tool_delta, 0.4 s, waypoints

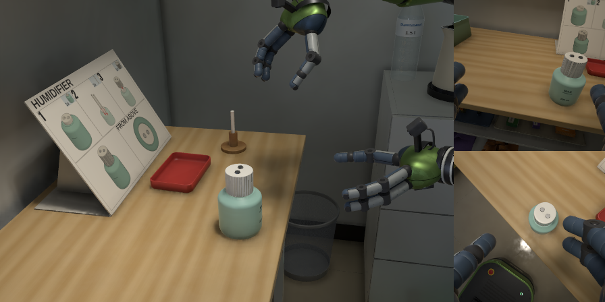R 86 265 837, -43 84 -34, -62 0 78, 66, tips 0 -42 145, 12 41 147, -12 41 147. L 186 395 684, -97 20 10, 10 0 99, 124, tips 0 71 146, 12 -70 147, -12 -70 147. Base. Camera 589, -2 44 90, 100 4 0

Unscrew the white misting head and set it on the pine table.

R499499499500500500501t500500500i500500500m500500500 L500500498500500500499t500500500i500500501m500500501 B553424473
